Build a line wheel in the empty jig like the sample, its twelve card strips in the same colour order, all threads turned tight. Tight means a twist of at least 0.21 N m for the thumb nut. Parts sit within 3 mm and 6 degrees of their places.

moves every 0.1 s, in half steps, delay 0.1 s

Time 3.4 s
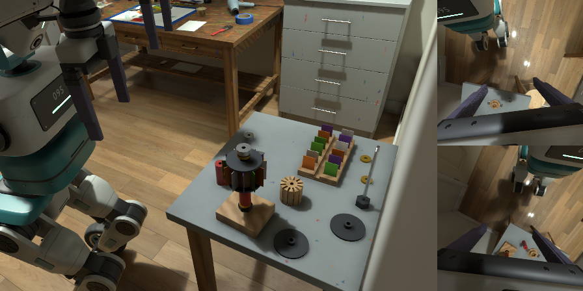C538 R439590397500600500516500599128e375542362 L454583489500600500516500599128e404540540

hold
L502500500
L506502501500500498500
L516506500500502492500
L527508500499504488500
L539510499498504484500
L551512499497504478500
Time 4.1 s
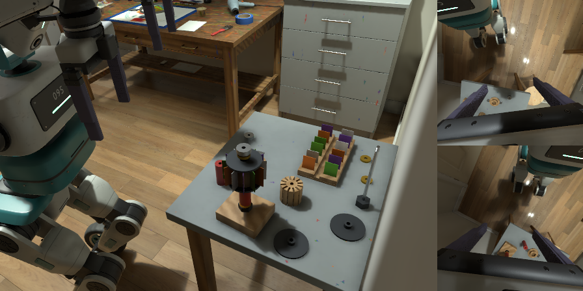C538 R439590397500600500516500599128e375542362 L459584489507600500518499598128e405541541

L561512499498508474500
L569508497497512468500
L579504495498514464500
L584498489497516460500
L589490484498520453500
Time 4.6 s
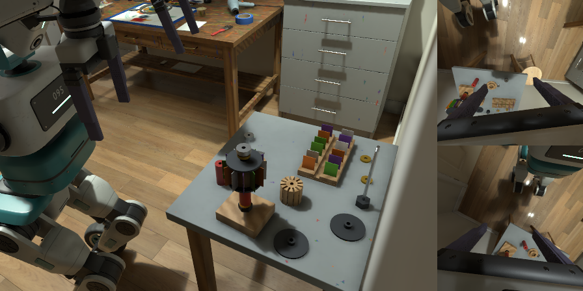C538 R439590397500600500516500599128e375542362 L477587488534594495527495596128e406544546

L590478480499526449500e507520531
L586464470498530445500e510524535
L577454460499534443500e507524533
L562440447500540438500
L543430435502546436500
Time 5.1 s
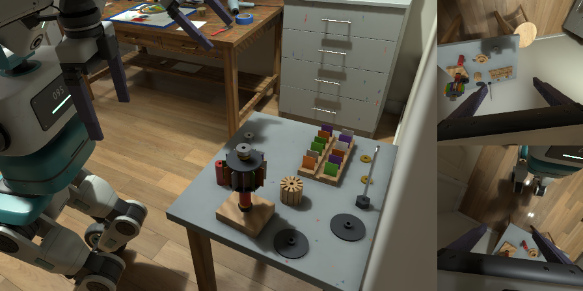C538 R439590397500600500516500599128e375542362 L500578479571567479546478586128e408549554

L520420424504550434500
L491416416505554431500
L457416409507560429500
L441418427508558426500
L444422468512548424500
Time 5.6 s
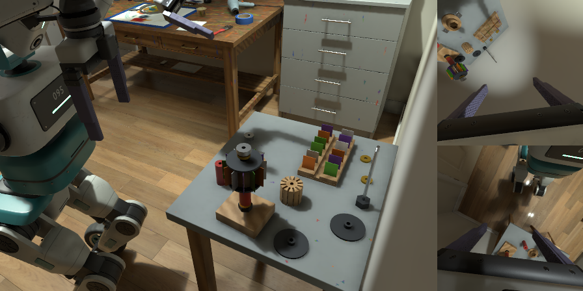C538 R439590397500600500516500599128e375542362 L498556457578518440556439556128e409558564

L446434498517540420500
L434448507520536418500
L415466505524534417500
L403488505526532416500
L397512509528530416500
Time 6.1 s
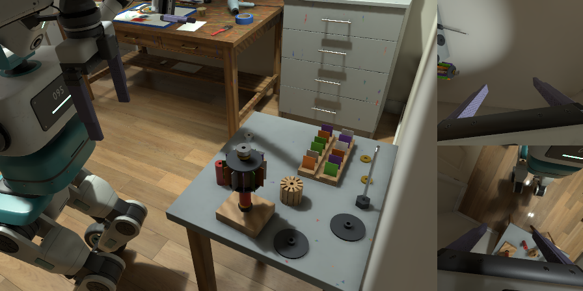C538 R439590397500600500516500599128e375542362 L478542456550481415508404526128e407574577

L396536513531528417500e482564539
L399556517533526421500e479558533
L406576519536522424500e472552531
L415592523537520426500e471552527
L426604527538520432500
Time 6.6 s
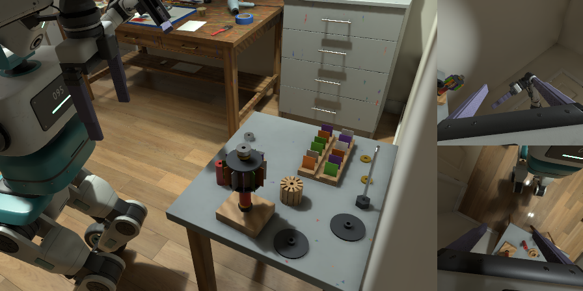C538 R439590397500600500516500599128e375542362 L451557461513486402440420503128e400590587

L440612532539518438500
L451616536539516444500
L462616539538516450500
L470610542537514457500
L477604544536512461500
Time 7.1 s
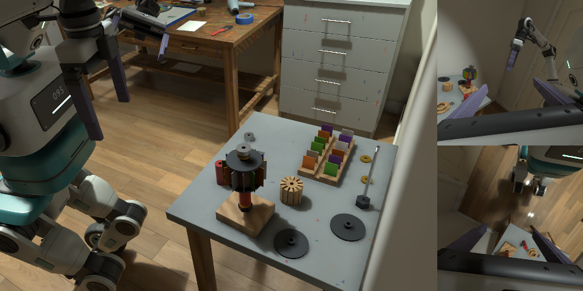C538 R439590397500600500516500599128e375542362 L437588471499518402407464495128e391601592

L483594545536512467500
L489584543533510472500
L493572541528508477500
L494560536525506482500
L496548530520506487500
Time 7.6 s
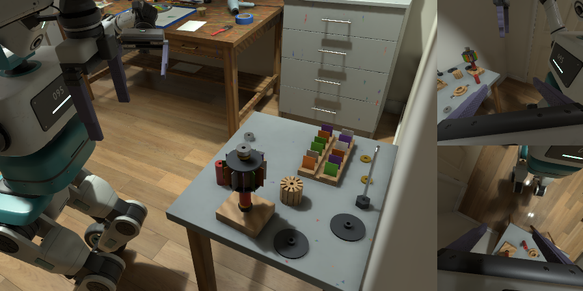C538 R439590397500600500516500599128e375542362 L433611483499546411400493497128e384606593

L499534523514504491500
L500522516511502493500
hold
hold
L500500500
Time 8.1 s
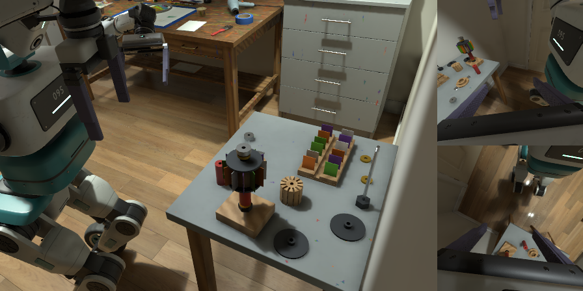C538 R439590397500600500516500599128e375542362 L433618487501554416400500499128e383607593

hold
hold
B500500503
B502500513
B504500527
R502500502 B506500542
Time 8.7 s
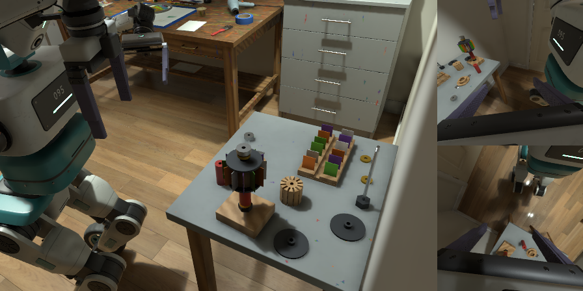C538 R442590401500600500512500599128e380542363 L432618490504555416400500495128e378607595

L500500502 B507500554
R500500502 B508501563
B509501569
R500500502 B510501571
B509500570
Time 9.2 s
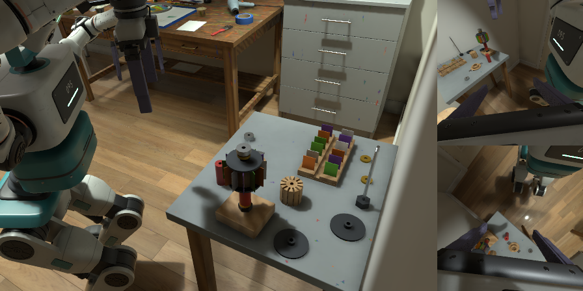C538 R458590425500600500488500599128e407542374 L427618510524554420404500471128e349608598

B509500565
L498500500 B508500557
B506501546
B504501534
R498500498 L500500498 B502500519
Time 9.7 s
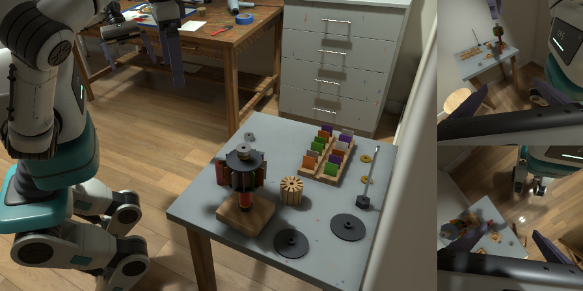C538 R466590448500600500469500595128e427542387 L419618524540554426412500453128e325608595

L502500498 B503500506
R501500496 B510500499
L502500500 B522500499
B535500500
B546500501
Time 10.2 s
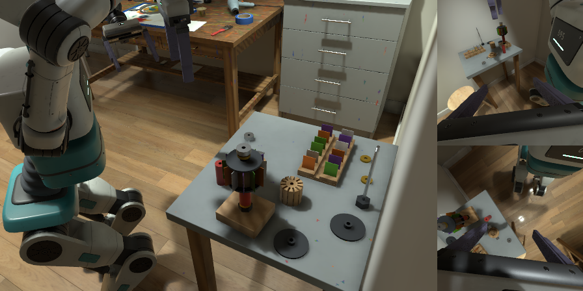C538 R475590451500600500468500595128e436542390 L427617527540554426412500452128e333608598

B554500501
B559500501
B563500500
B564500500
B562500501
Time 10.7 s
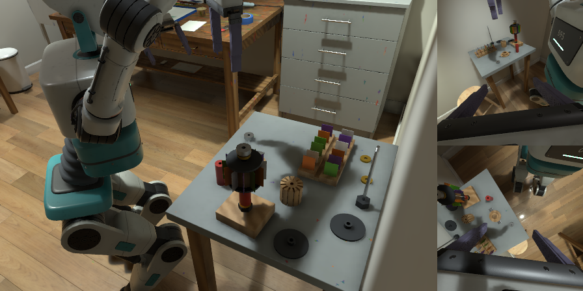C538 R506590462500600500468500595128e467542400 L458618538540554426412500452128e364607608

B558500501
B551500500
B543500500
B533500500
B521500500
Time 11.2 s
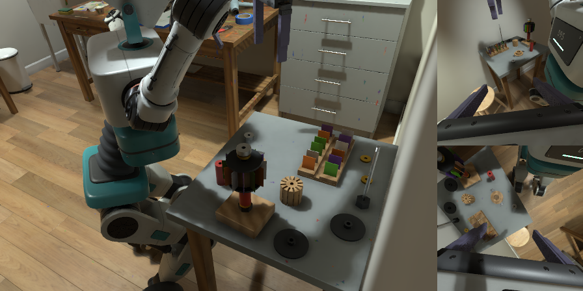C538 R531590471500600500467500595128e492542409 L483618547540554426412500452128e388607617

hold
B501500496
B501500487
B503500475
B504500465
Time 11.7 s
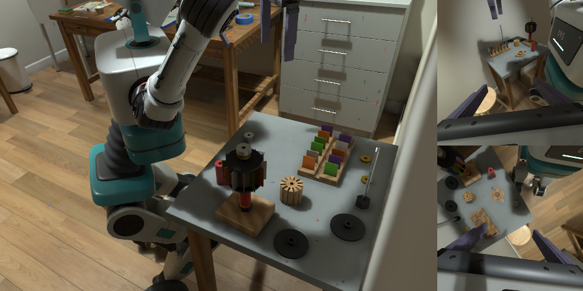C538 R533590467500600500471500596128e491542407 L488618545537554425411500455128e396607619

R500500498 B505500456
L502500498 B507499447
R500500498 B508499439
L502500498500502500500 B508500433
B508500428
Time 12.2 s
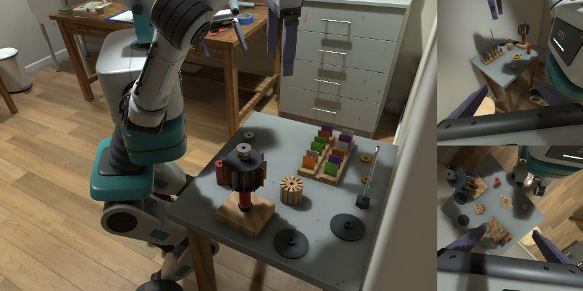C538 R531590445500600500492500600128e478542395 L503618531520554419403500476128e429607622

B508499425
B509499422
R500500498 B509499421
B509500422
B508500425
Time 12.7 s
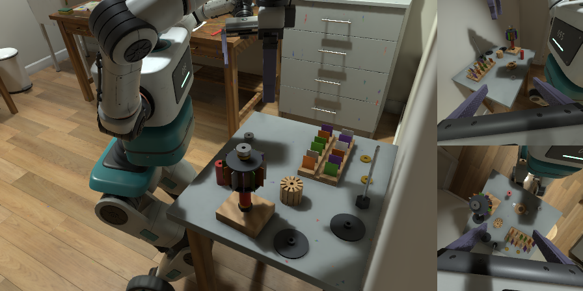C538 R519590416500600500521500598128e454542384 L518618506495554416400500505128e474607615

B508499428
B508499433
L500500500 B507500439
B506500447
R500500502 B505500455
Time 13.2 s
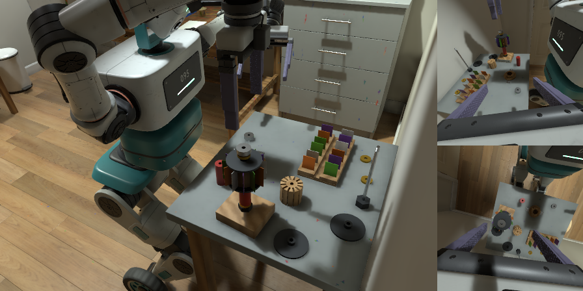C538 R504590396500600500545500590128e433542380 L525618483475554420405500530128e509607600

B504500464
L500500502 B503500474
B502500485
R502500502 L500500502500498500500
hold
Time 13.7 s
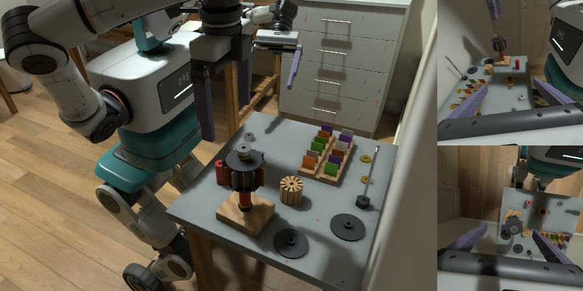C538 R498590389500600500552500585128e426542380 L526618475469554422407500537128e520607592

hold
hold
R487504499506514507460e505510487 L509504486504496499460
R473510500511532514460e509524469 L520510471508488498460
R461516499519552520460e502528463 L534516449512480497460
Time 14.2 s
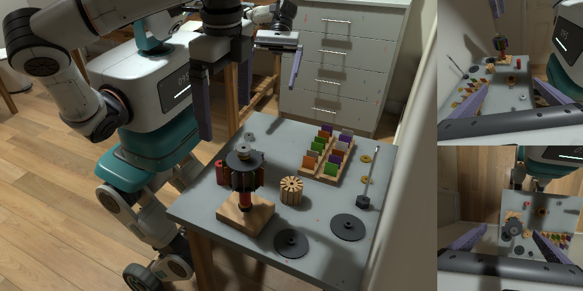C538 R496591390495600504561499579128e427544377 L529619472473557422406499533128e522605591

R451518501526566525500e488526464 L546520432515474495500
R445518502534572525460e469538452 L557526417520470496460
R448520504538576522460e451558435 L563528408524466497460
R454520506540578516462e430576428 L567530405524462497465
R459522511541576509500e410594430 L567528405524460497500
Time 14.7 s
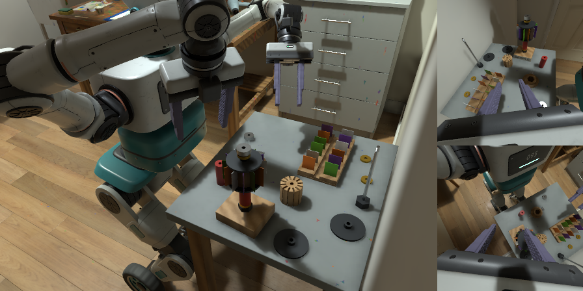C538 R482596391492591542598499522058e416558362 L544626450496572431400499505034e540587571

R469528517542576503500e396612439 L567528407524462499500
R481536525543576499500e388628456 L565528407523462501500
R496548538543576490500e386644474 L565530407523462503500
R509558549538574485500 L564528410524462505500
R521560555531562485500 L557526417520464506500
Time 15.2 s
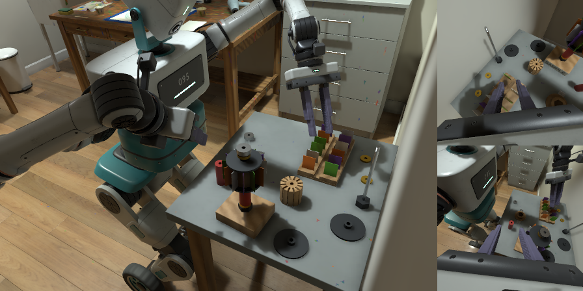C538 R479608399536568564588499452050e386593353 L561633424514586451404499471034e548570532

R529556555524548486500 L549526427515470505500
R526542543516534488500 L539528444511480502500
R517528529508522492500 L526530459506488501500
R507516515503510497500 L518530471
L514526478500498500500
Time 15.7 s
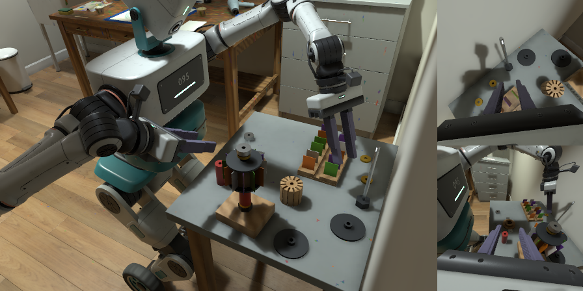C538 R484618410560555559570500429050e376611357 L570641410519591462411500455034e547572509

R502502500500500500500 L508516488
hold
hold
hold
hold
hold
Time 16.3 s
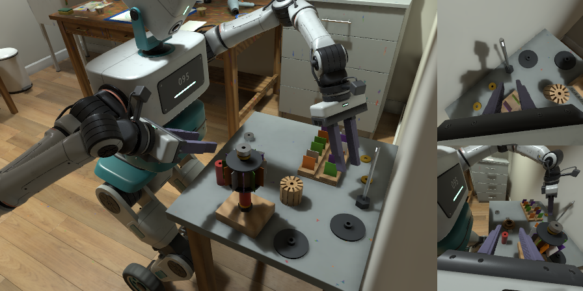C538 R484618410560555559570500429050e376611357 L571643408519591462411500455034e547573508

hold
L505500487
L512500473
L515502468
L515502468
L515500468
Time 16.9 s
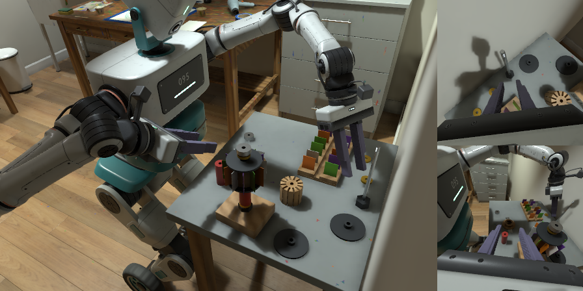C538 R484618410560555559570500429050e376611357 L574643402519591463411500455034e546576501

L517498465
L515500468
L515500474
L509500484
hold
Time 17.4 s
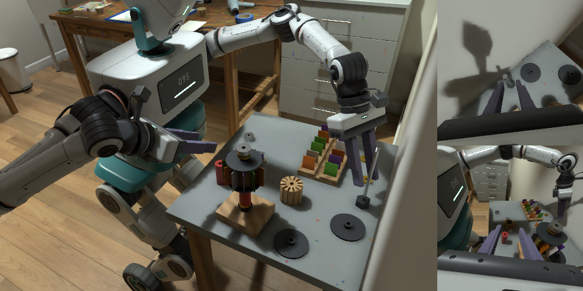C538 R484618410560555559570500429050e376611357 L577643395519591463411500455034e544580492

hold
L500500502498500500466
hold
L500500500500500500500
hold
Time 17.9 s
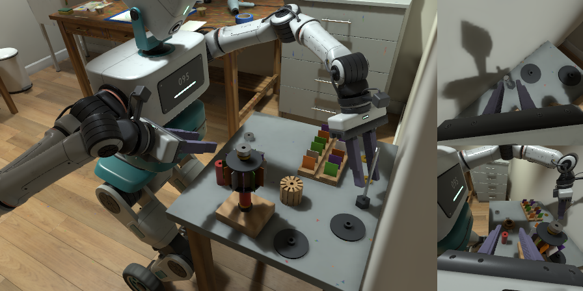C538 R484618410560555559570500429050e376611357 L577643395519591462411500455030e544580493

hold
hold
hold
hold
L500482500
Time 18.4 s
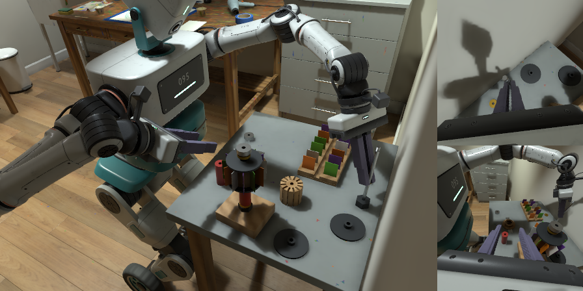C538 R484618410560555559570500429050e376611357 L577643395519591462411500455007e544580493

L500460500
L493438506500502500500
L481428515500506500500
L452432533500514500500e496450546
L426446552500520500500
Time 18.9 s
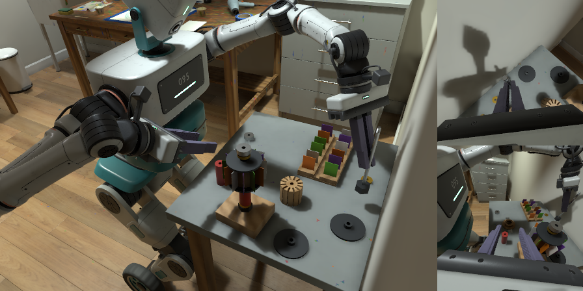C538 R484618410560555559570500429050e376611357 L572628398517591461408500460007e543572497

L410456563500524500500
L402462567500528502500
L399474570500530502500
L397484570502530502500
L395496573502528502500
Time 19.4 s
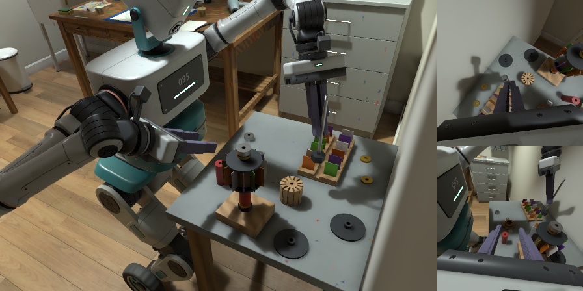C538 R484618410560555559570500429050e376611357 L546619417507590458401501484007e544564520

L395506573500528502500e499494568
L397512572500530502500e498498562
L399516570502530502500e498504554
L413518559502526502500e499508541
L430518546500520502500e501508531
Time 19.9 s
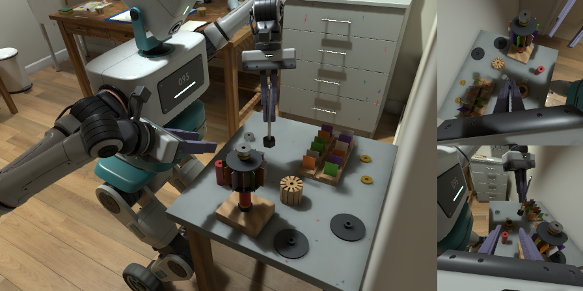C538 R484618410560555559570500429050e376611357 L520622435497590458401501510007e543563536

L456522530500512502500
L481528515500506502500
L495520503
hold
hold
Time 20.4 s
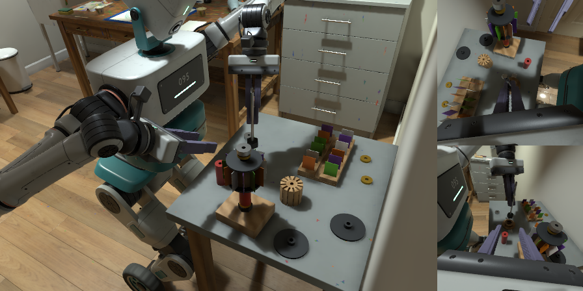C538 R484618410560555559570500429050e376611357 L514627440493590458401500516007e544565539

hold
hold
hold
hold
L500516500500498500500
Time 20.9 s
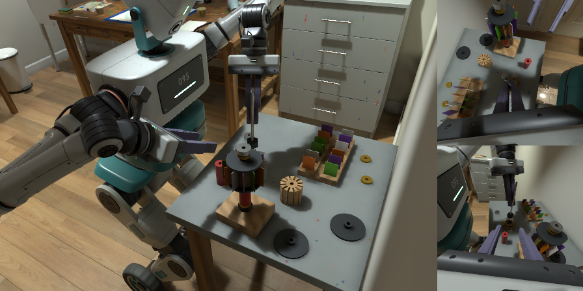C538 R484618410560555559570500429050e376611357 L514627440493590458401500516007e544565539

L500534500498496500500
L500542498498494500500
L498542500498494500500
L498534500
L500524500
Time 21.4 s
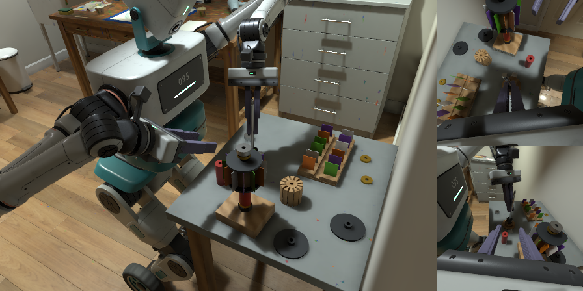C538 R484618410560555559570500429050e376611357 L513637439495590456401500512007e546568538

L500520500
L500516500
L500516500e500498498
L500516500
hold
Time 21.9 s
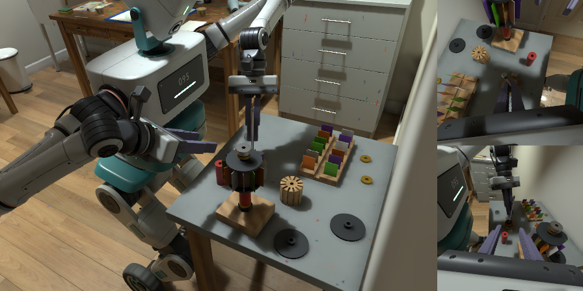C538 R484618410560555559570500429050e376611357 L514642439495590456401500512007e546568537

hold
hold
L500502502500500500528
hold
L500502500
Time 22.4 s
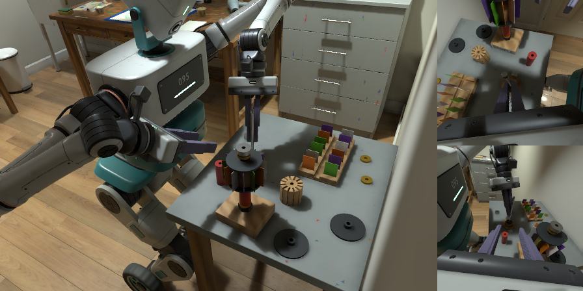C538 R484618410560555559570500429050e376611357 L514642440495590456401500512015e546569537

hold
hold
hold
hold
hold
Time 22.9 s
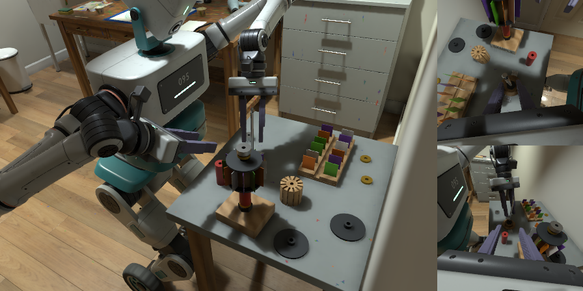C538 R484618410560555559570500429050e376611357 L514642439495590456401500512035e546569537

hold
hold
hold
hold
hold
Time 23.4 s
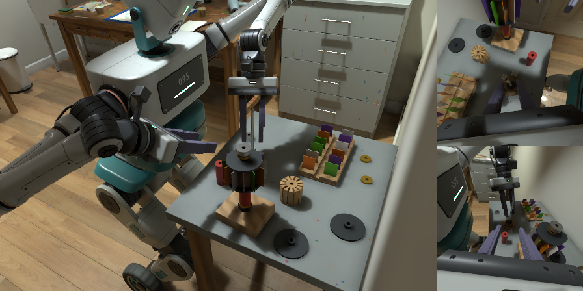C538 R484618410560555559570500429050e376611357 L514642439495590456401500512035e546569537

hold
hold
L502492516
L505482532500500500511
L512472542500498500500
L522470544500494500500
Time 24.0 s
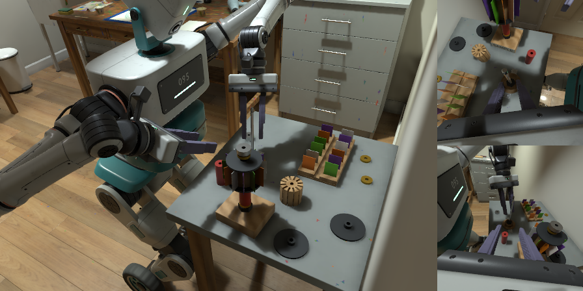C538 R484618410560555559570500429050e376611357 L514640444495590456401500512035e545570544

L556480514502482500500
L591492477502472500500e500498492
R500500498 L610502459502466500500e506494472
L615500456500462500500e508494463
L615500456500460500500e509494457
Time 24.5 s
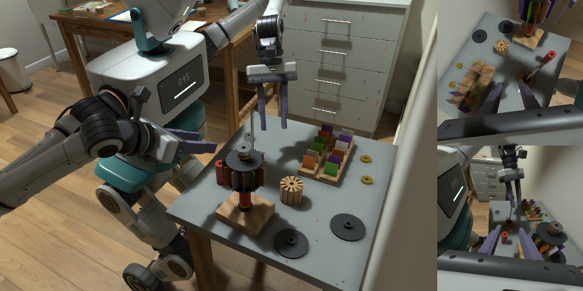C538 R484618410560555559570500429050e376611357 L535636442504590457401500489046e546570544

L617502455502460500500e507494451
L617502455502462498500e506496445
L615500456500462498500e507498441
L613508454500462498500e507504433
L609518449500462498500e507510421
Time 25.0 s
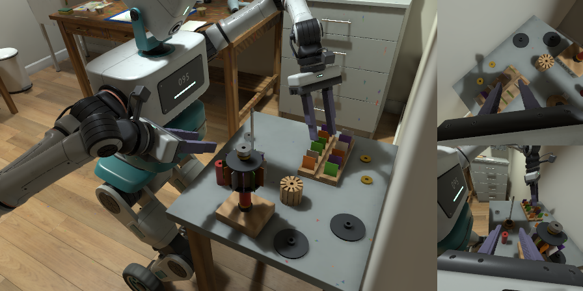C538 R484617410560555559570500429050e376611357 L567636430518591462411499455046e548570528

L596534442500464498500e505518411
L578546437500468498500
L556552446500478498500
L537550463500484498500
L520544479
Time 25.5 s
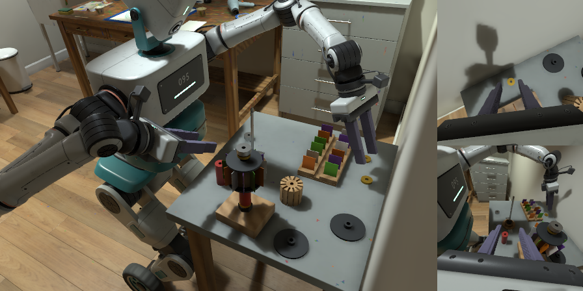C538 R484618410560555559570500429050e376611357 L588647416528591470426500432046e549577507

L506536490
L502522498
L500508498
hold
hold
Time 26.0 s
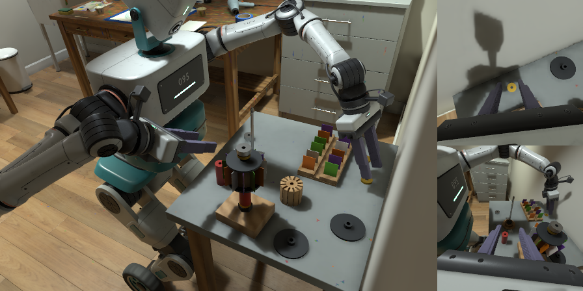C538 R484618410560555559570500429050e376611357 L589653414529591470428500431046e549580505

hold
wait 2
L500512498500498498500
L501526496
L500534498
L500530500
